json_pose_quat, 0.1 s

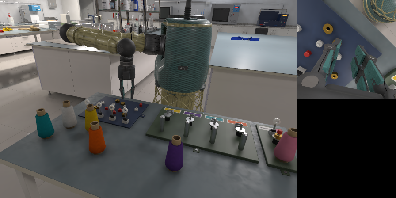R 515 -285 70, 0 0 -100, -18 98 0, 34. Camera 1363 -63 455, -90 -12 -43, -14 99 3
{"arm": {"position": [0.515, -0.285, 0.070], "rotation": [0.001, -0.091, 0.996, 0.002], "gripper": 0.034}}

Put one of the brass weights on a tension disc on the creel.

{"arm": {"position": [0.517, -0.299, 0.065], "rotation": [-0.002, -0.169, 0.986, -0.003]}}
